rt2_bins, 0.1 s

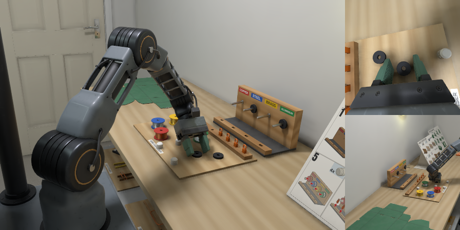R 473 155 830, -1 -70 -72, -100 1 0, 48. Base. Camera -4 -639 1314, 40 84 -37, 90 -43 2

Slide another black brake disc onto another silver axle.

0 128 128 128 128 128 128 234 128 128 128
